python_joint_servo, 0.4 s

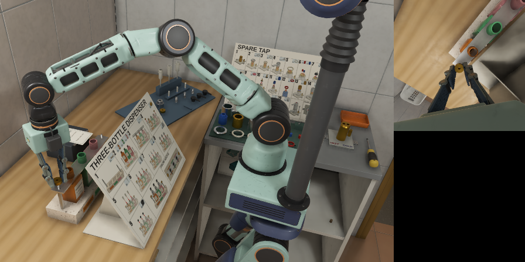R joints -10 48 36 69 -28 71 -104, 557 304 1016, 0 0 -100, -50 -87 0, 23. Torso joints 391. Base. Camera -11 902 1722, 23 -79 -57, -95 -32 7
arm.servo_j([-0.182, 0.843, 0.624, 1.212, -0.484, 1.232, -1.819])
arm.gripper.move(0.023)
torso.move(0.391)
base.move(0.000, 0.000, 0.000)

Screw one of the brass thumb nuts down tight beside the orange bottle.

arm.servo_j([-0.183, 0.852, 0.619, 1.221, -0.488, 1.214, -1.817])
arm.gripper.move(0.014)
